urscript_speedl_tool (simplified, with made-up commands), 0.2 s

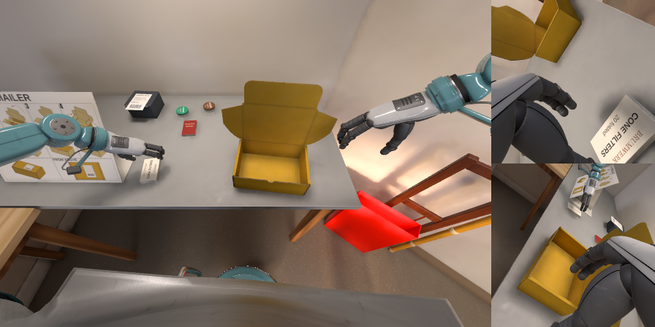R 282 317 270, 0 100 0, -97 0 24, 79, tips 15 0 124, 21 94 126, 4 94 125. L -342 481 363, -4 94 34, -99 0 -13, 78, tips 15 0 125, 22 -93 125, 4 -93 125. Base. Head 4 55. Camera 555, 0 82 57, 100 0 0

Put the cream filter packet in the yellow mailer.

right: speedl(in_tool([0.000, 0.000, 0.000, 0.00, 0.00, 0.00]), a=5)
right: rq_move(45)
right: set_thumb([0.000, 0.000, 0.000])
right: set_index([0.000, 0.000, 0.000])
right: set_middle([0.000, 0.000, 0.000])
left: speedl(in_tool([0.011, 0.015, 0.004, 0.00, 0.00, 0.00]), a=5)
left: rq_move(44)
left: set_thumb([0.000, 0.000, 0.000])
left: set_index([0.000, 0.000, 0.000])
left: set_middle([0.000, 0.000, 0.000])
set_base([0.000, 0.000, 0.00])
set_head([0.00, 0.00])
